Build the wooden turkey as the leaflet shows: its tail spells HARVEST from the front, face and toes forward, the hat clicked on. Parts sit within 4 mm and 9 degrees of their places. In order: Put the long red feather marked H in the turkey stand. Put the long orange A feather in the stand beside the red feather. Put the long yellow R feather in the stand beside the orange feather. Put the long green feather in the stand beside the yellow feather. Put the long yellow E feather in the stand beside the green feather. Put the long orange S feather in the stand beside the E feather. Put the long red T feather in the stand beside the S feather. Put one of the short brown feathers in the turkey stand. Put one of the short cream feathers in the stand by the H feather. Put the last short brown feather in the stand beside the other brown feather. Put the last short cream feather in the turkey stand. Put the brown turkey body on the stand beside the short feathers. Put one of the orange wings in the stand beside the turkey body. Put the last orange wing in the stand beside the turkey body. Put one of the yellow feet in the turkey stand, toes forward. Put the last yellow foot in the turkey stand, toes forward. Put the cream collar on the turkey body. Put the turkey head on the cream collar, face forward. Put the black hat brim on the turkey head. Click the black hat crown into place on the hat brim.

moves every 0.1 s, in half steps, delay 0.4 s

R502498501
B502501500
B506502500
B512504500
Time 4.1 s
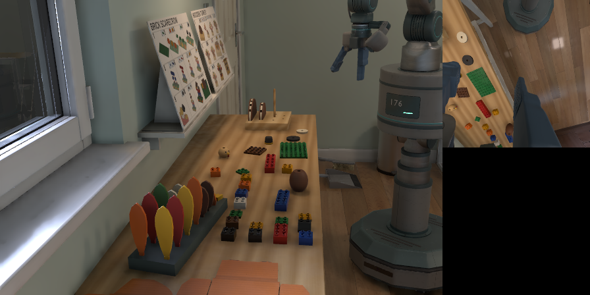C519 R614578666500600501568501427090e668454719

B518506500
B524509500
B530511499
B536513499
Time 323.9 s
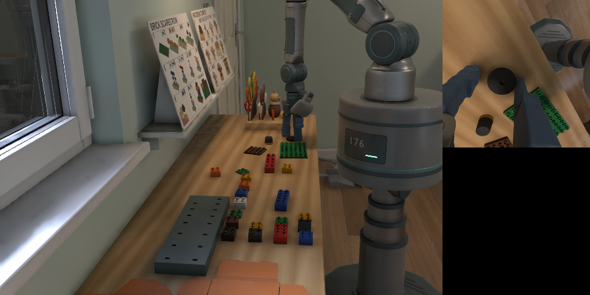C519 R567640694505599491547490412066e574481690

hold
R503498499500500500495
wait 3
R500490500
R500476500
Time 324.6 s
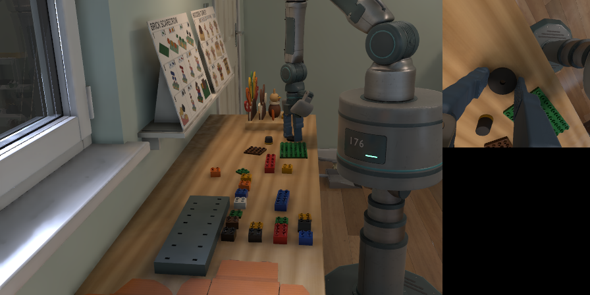C519 R567640694505599491547490412051e574481689

R499456509500502500500
R497438520500506500500
R491424541500514500500
R486418562500518500500
R483420577500520500500
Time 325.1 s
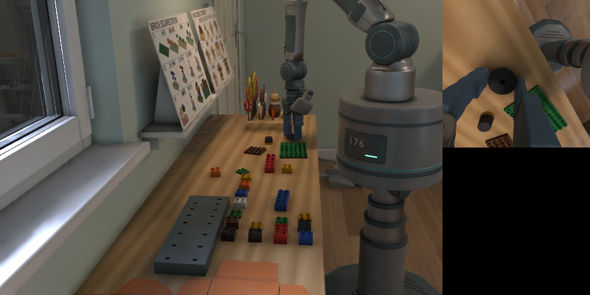C519 R567635694505599491546490412051e576478687

R482424583500520500500
R482426587500520500500
R480430591500520500500
R479434592500518500500
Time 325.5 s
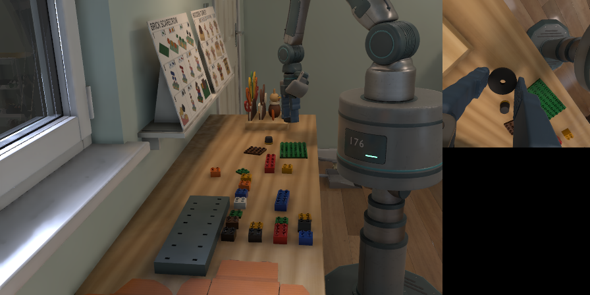C519 R564619706504600491536490407051e586467683

R479436592501518498500
R480442591501520498500
R480452586502518501500
R482466578502516501500
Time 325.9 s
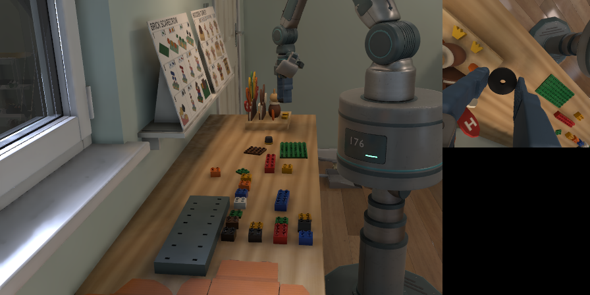C519 R560605725502599490522490403051e592465684

R485480566502512501500
R489502549500508500500
R492516533
R497520517
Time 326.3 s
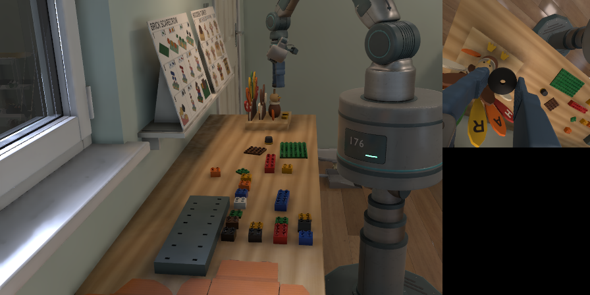C519 R556595744502599490509490401051e593468689

R500516504
R500508500
hold
hold
